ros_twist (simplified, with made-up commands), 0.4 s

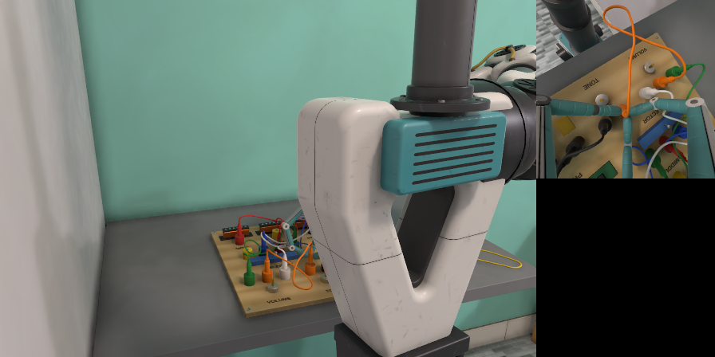R 409 -115 30, -12 33 -94, 95 32 0, 10, tips 0 -13 164, 8 7 167, -7 8 166. Base. Camera -316 320 516, 86 -40 -31, -43 -90 -1

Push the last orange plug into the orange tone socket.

twist: {linear: {x: 0.003, y: -0.016, z: 0.023}, angular: {x: -0.59, y: -0.15, z: -0.24}}
gripper: {position: 0.006}
thumb: {thumb_x: 0.000, thumb_y: 0.006, thumb_z: 0.000}
index: {index_x: 0.000, index_y: 0.000, index_z: 0.000}
middle: {middle_x: 0.003, middle_y: 0.000, middle_z: 0.000}
cmd_vel: {linear: {x: 0.000, y: 0.000}, angular: {z: 0.000}}
